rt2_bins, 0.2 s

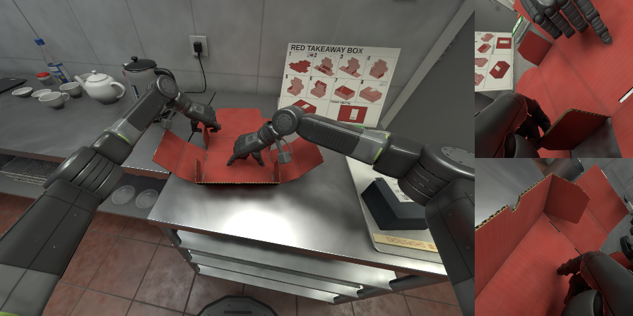R 562 -24 813, 17 0 -98, 0 100 1, 73, tips 16 -13 122, 15 106 124, 6 44 74, -10 40 66, -21 39 60. L 706 120 837, 31 -1 -95, 1 100 0, 19, tips 17 -20 106, 18 -65 108, 6 -43 74, -10 -40 66, -22 -39 60. Base. Head 0 38. Camera 155 1 1276, 68 0 -73, 1 -100 0

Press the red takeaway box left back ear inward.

0 127 128 123 128 128 128 65 128 128 128 128 128 128 128 128 128 128 128 128 128 128 128 128 128 128 128 128 128 208 128 128 128 128 131 128 128 128 128 128 128 128 128 128 128 128 128 128 128 128
